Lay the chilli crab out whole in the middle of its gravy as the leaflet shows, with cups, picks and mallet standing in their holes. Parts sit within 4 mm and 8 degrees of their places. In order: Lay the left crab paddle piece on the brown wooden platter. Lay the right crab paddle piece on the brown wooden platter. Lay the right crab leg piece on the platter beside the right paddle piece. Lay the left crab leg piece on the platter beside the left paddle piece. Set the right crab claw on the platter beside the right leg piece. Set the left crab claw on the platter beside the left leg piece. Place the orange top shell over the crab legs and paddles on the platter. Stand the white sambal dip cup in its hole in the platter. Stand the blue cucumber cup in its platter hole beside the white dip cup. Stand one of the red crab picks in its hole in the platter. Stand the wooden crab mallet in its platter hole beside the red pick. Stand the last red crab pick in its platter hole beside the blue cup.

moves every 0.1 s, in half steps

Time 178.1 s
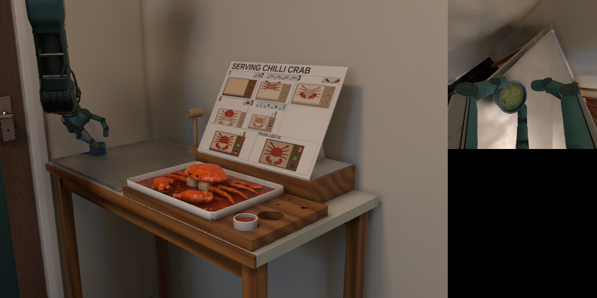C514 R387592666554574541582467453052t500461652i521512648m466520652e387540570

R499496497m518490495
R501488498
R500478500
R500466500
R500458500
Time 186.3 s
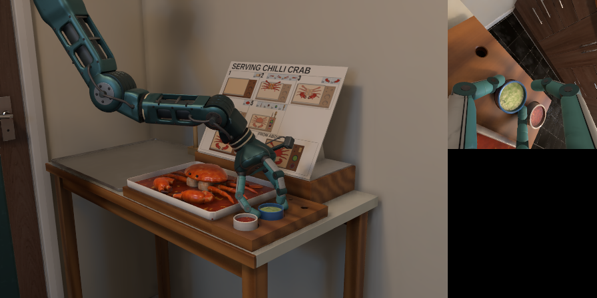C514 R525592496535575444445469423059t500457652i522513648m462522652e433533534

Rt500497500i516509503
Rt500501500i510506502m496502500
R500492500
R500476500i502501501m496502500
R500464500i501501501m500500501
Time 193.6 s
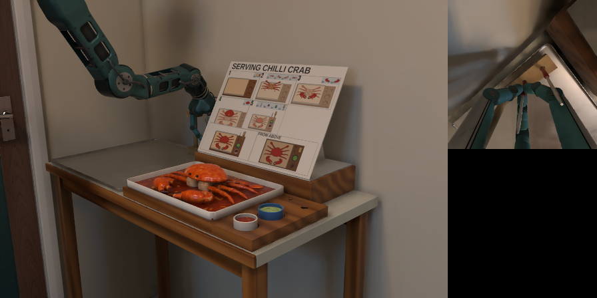C514 R484588646507599512452514413003t500492652i509505652m491505652e425531577

R500488500
R500478500
R500468500
R500460500
R500460500
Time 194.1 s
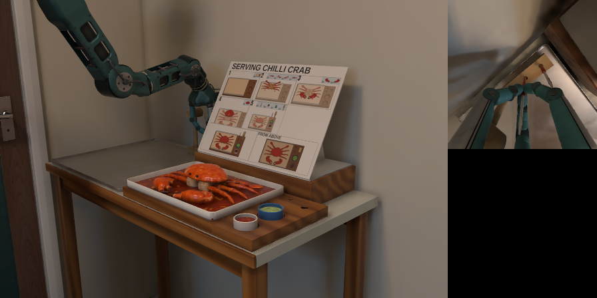C514 R484581646507599512452514414003t500492652i509505652m491505652e425531577

R500468500
R500482500
R500494500
hold
hold
R485484478500500496500
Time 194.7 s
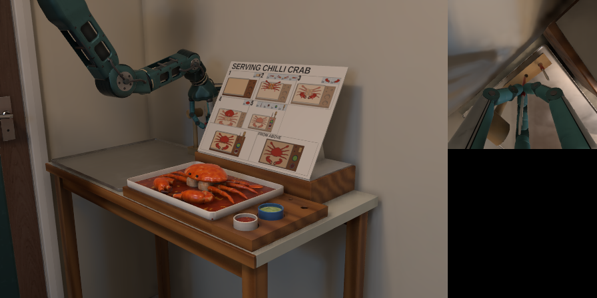C514 R484576646507599512452514414003t500492652i509505652m491505652e425531577

R468466455503500490500
R457454437505500487500
R455448425506500485500
R459450418508504486500
R464454416510506487500
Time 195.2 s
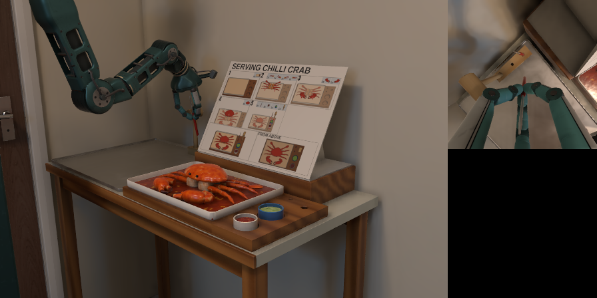C514 R473564629520597517453525415003t500492652i509505652m491505652e410540562

R474462410511510488500
R486470403514516487500
R499482399516522488500
R513496399516526488500
R529506402514530492500
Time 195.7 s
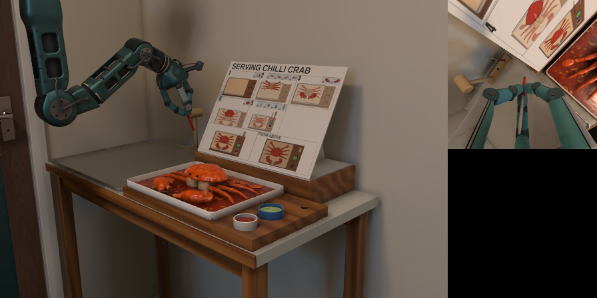C514 R471557602535590526444542429003t500492652i509505652m491505652e391543545

R543512407513530493500
R553516413509528496500
R559520418505528498500
R564520421503526502500
R567518421502524505500
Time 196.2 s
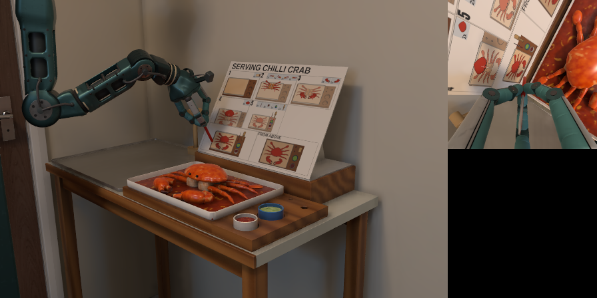C514 R485561578543587523429549450003t500492652i509505652m491505652e387543545

R569514422497522510500
R570510424495520513500
R571508425494520515500
R571506425493522517500
R573506426493522517500
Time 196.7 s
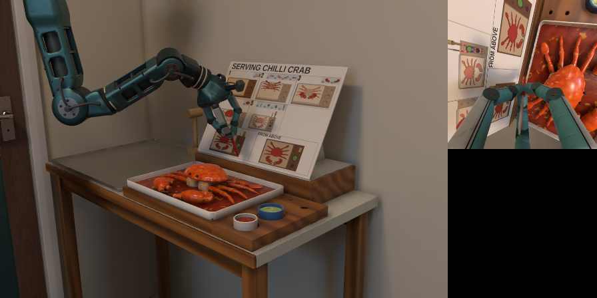C514 R504564557535593513415537464003t500492652i509505652m491505652e407542545

R573508426493522517500
R575512427493522517500
R576516430493522517500
R575524434492522514500
R574532438490522513500
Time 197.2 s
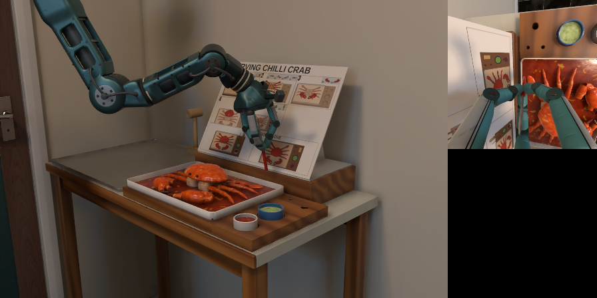C514 R524569536521598501404521482003t500492652i509505652m491505652e432534541

R568538444490522510500
R560538449491522509500
R543536464492516507500i487494492m514493491
R525530480494510503500i487494492m514493491
R508520493i487494492m514493491
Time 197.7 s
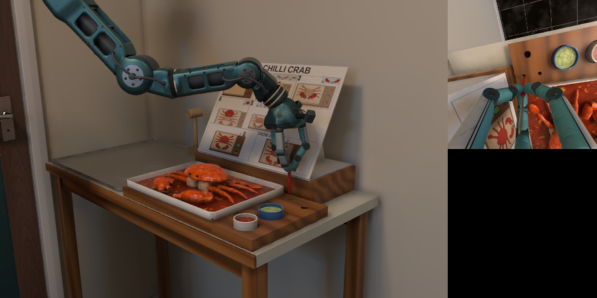C514 R538579524511599492401511497003t500492652i509505652m491505652e448523538

Ri487494492m514493491
R499500502t500508496i487494493m514493492
Ri487494493m514493492
Ri487494493m514493492
R503504499503502502500i486494492m514493491
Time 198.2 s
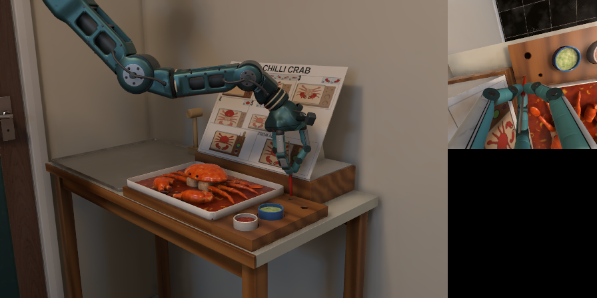C514 R538580524512599491401512497003t500492652i509505652m491505652e448523538

R503506499510502503500i486494492m514493491
R504506497511500504500i486494492m514493491
R502508497510500506500i486494492m514493492
R501508498507500504500i486494492m514493492
R500510500i486494492m514493492
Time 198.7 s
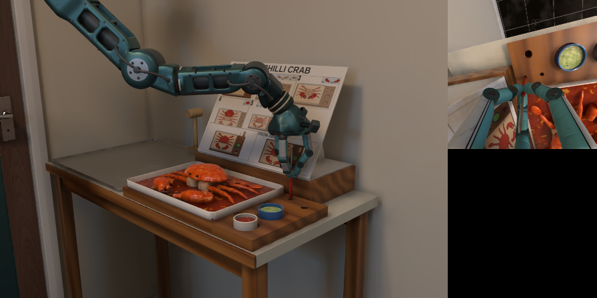C514 R539582523508600499400508499003t500492652i509505652m491505652e452519535

R499512502i486494492m514493492
R499510502i486494492m514493492
R500510500i486494492m514493492
R500510500i486494492m514493491
R500512500i486494492m514493491
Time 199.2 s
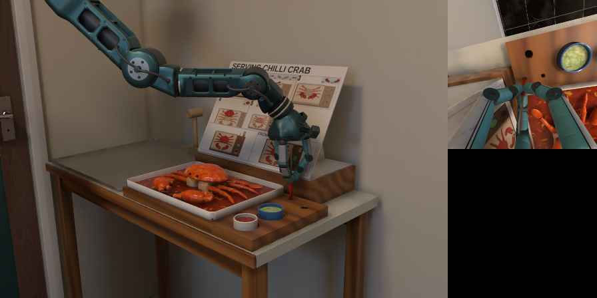C514 R538585523508600499400508499003t500492652i509505652m491505652e452519535

R500512500i486494492m514493492
R500510500i486494492m514494492
R500510500i486494492m514494492
R500506500i486494492m514494492
Ri486494492m514494492
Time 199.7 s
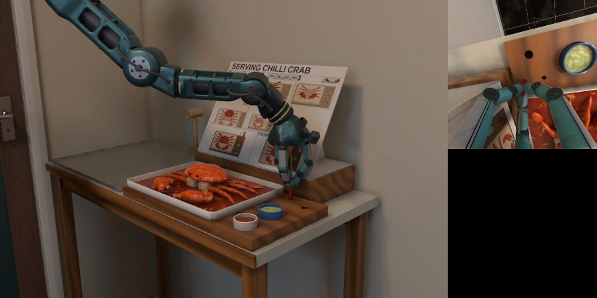C514 R538588523508600499400508499003t500492652i509505652m491505652e453518535

Ri486494492m514494492
Ri486494492m514494492
Rt500508496i488495493m513494493
Rt500503498i494498497m506497497
Rt500499500i501500500m499500500
Rt500499500
Rt500499500i501501500m499501500
Rt500498500i502501500m498501500
Rt500496500i503502500m497502500
Rt500492500i506503500m494503500
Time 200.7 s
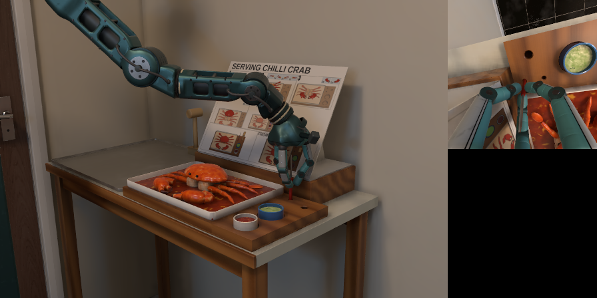C514 R538588523508600499400508499011t500488652i513507652m487508652e452519535

Rt500493500i504502500m496502500
Rt500495500
Ri501501500
R500484500
R500464500
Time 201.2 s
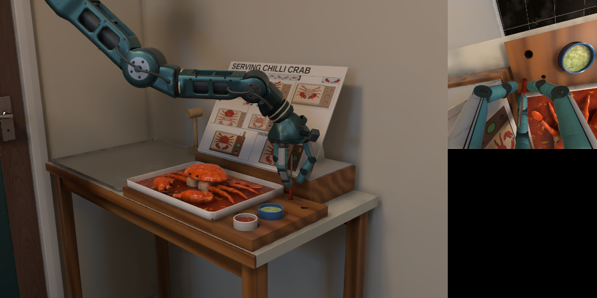C514 R538585523508600499400508499021t500481652i516509652m484509652e452519535

R500444500
R500430500
R500430500
R500438500
R500460500
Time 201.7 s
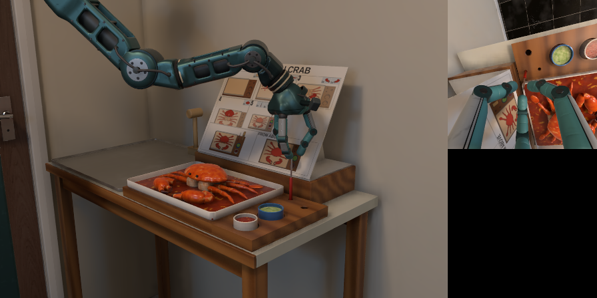C514 R538568523508600499400508499021t500481652i516509652m484509652e451520535

R500486500
R500498500
hold
hold
R497494505493490501500t500498500i501501500m499501500
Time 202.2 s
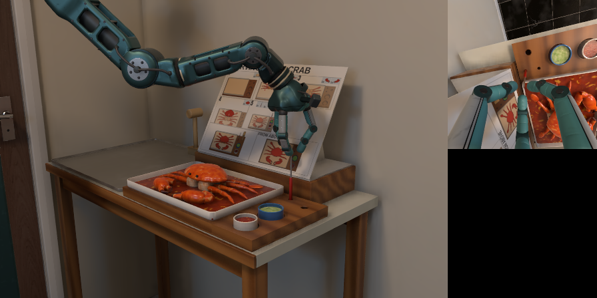C514 R538567523508600499400508498021t500481652i516509652m484509652e452519535

R494486510484480500500t500493500i506504500m494504500
R491480516477472501500t500488500i511506500m489506500
R490478517472466501500t500484500i514508500m486508500
R488474518469462501500i511507500m489507500
R485474519468460500500
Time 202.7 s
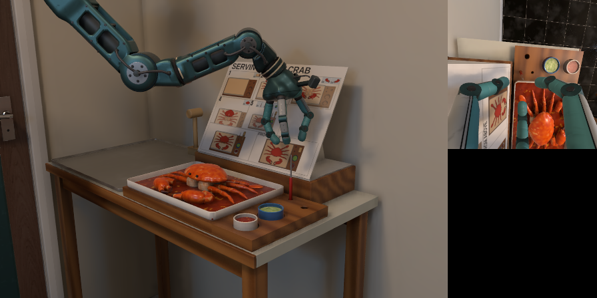C514 R536561527511597477406503466054t500464652i531518652m470518652e450522540

R485474519468458500500
R485474519467458502500
R484474521467460502500
R483474523467460502500
R481476522469460503500
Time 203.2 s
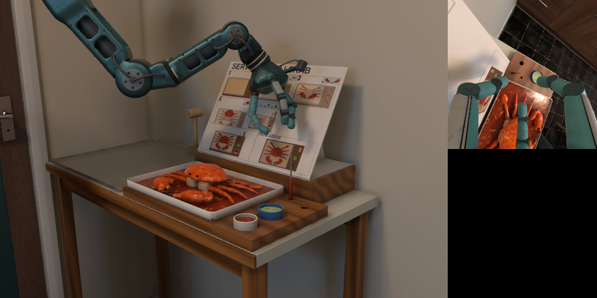C514 R532553532524586454426485434058t500463652i532519652m468519652e445526546

R481476522469460501500
R478476522468460500500
R478478522467460502500
R477478524467458502500
R476480523467460502500
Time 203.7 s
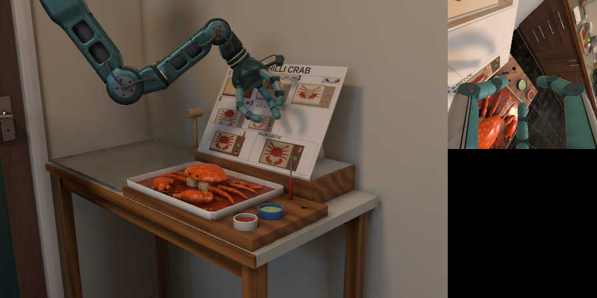C514 R526547538543570443457461419058t500463652i532519652m468519652e437531550

R475480525465460501500
R474480527466460499500
R472482526468460500500
R471484527467460502500
R470484529465460501500
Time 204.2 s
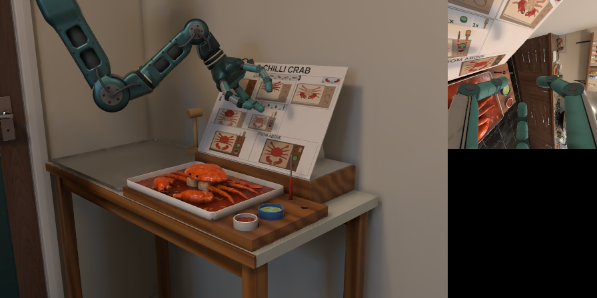C514 R519541546565552445488434425058t500463652i532519652m468519652e427536553

R470484529465460501500
R470486529467462502500
R469486531467462502500
R468488533465460501500
R468490533465460501500
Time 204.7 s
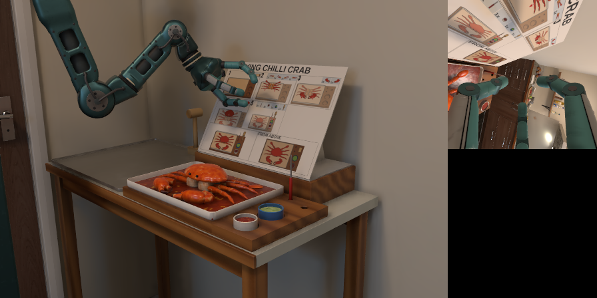C514 R511537555583537459514414451058t500463652i532519652m468519652e417540553

R467490534465462501500
R467492534465462501500
R466494536465462501500
R468496537465460501500
R467498539465460501500
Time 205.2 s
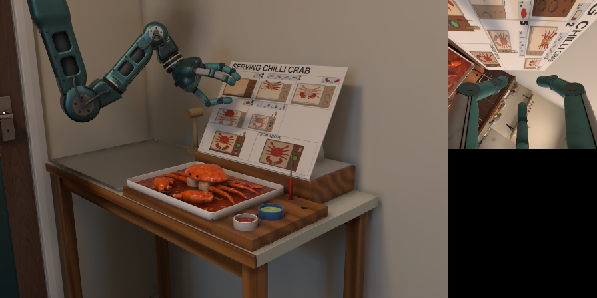C514 R502535566594528482527404490058t500463652i532519652m468519652e407542552

R466500541465462501500
R467502543463462500500
R468504544463462500500
R469508547465462501500
R467512550464462503500
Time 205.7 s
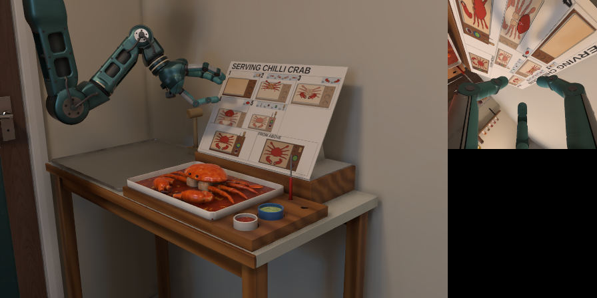C514 R493536579596528508524409533058t500463652i532519652m468519652e399543550

R468512553464460503500
R470514554465460501500
R472518555465462501500
R472522558464462503500
R474524563464462503500
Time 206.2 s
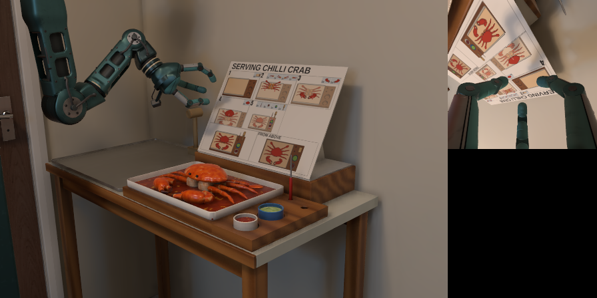C514 R485541596587537531507427568058t500463652i532519652m468519652e397543550

R477524565466462504500
R480526569466462504500
R481528572465462506500
R484530574464462507500
R488530576464462507500
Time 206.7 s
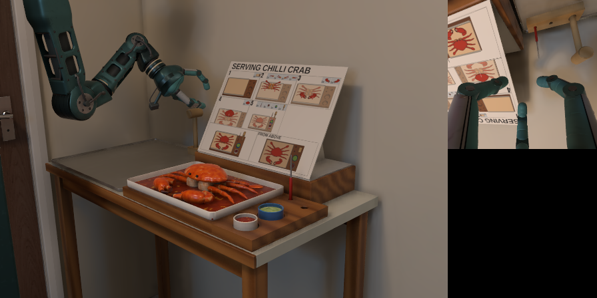C514 R480549616571555545481453587058t500463652i532519652m468519652e402542557

R491528577463462509500
R493526578464464512500
R495522579463466514500
R495518579463466516500
R494512577462468518500
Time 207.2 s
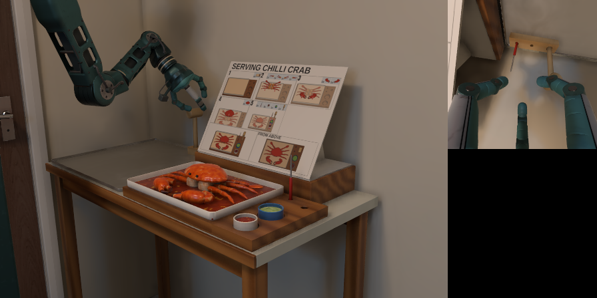C514 R478557637547578541456481588058t500463652i532519652m468519652e411536575

R490506575462468520500
R487498568463470521500
R484492562465472522500
R481486551468476521500
R479486541470482520500
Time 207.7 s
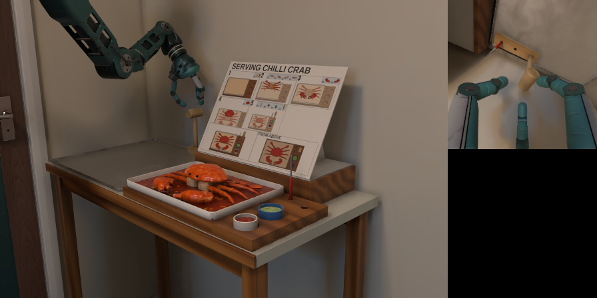C514 R473555654521596520436498577058t500463652i532519652m468519652e420520598

R484496528481488514500
R491504516488492509500
R494506506
hold
hold
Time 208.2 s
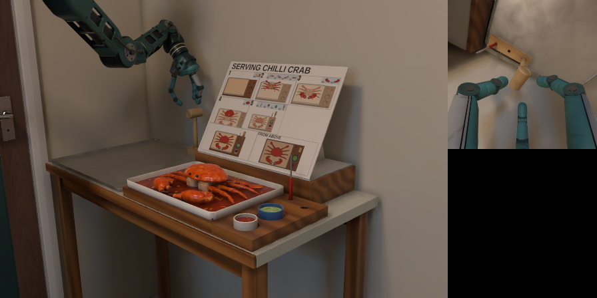C514 R471556657514598513433500574058t500463652i532519652m468519652e422513605

hold
hold
R503518502
R505536503
R505540503
R506536506
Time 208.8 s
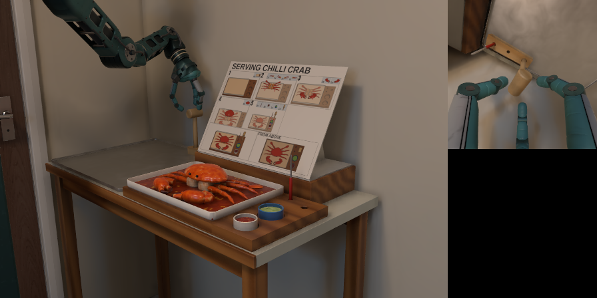C514 R471562657514598513433500574058t500463652i532519652m468519652e422513604

R504528505
R503520502
R502512501
hold
hold
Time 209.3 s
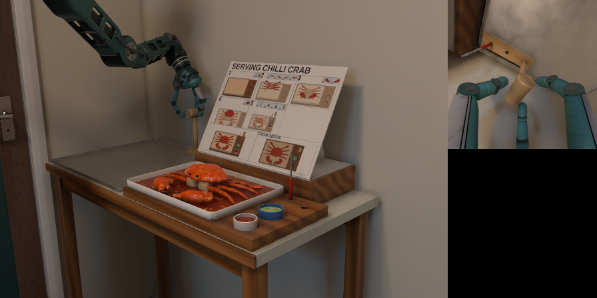C514 R472567658514598513433500574058t500463652i532519652m468519652e423512605

hold
Rt500505500i496498500m505497500
Rt500511500i491495500m509495500
Rt500512500i490494500m510494500
Rt500512500i490494500m510494500
Rt500502499i498499499m503498499
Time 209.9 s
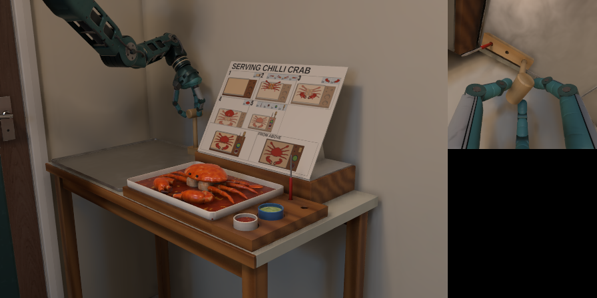C514 R472567658514598513433500574042t500471654i525515653m474515653e423512605

Rt500507497i494496497m508495496
Rt500512494i488493494m514492493
Rt500514494i488493494m515491493
Ri490494496m513492494
Rt500513495i493495497m512492495
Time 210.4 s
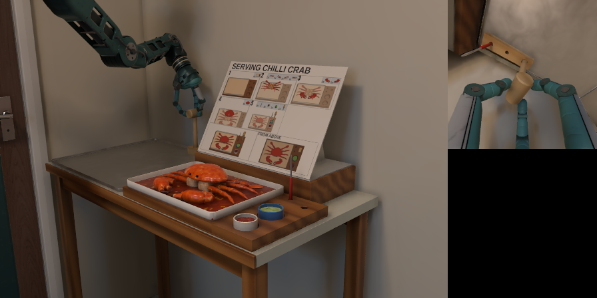C514 R472567658514598513433500574038t500470653i521512651m476514652e423512605

R500492500i494496497m511492495
R500482500i494496497m511491495
R500470500t500514495i494495497m511491495
R500462500i494495497m511491495
R500460500i495495498m510490495
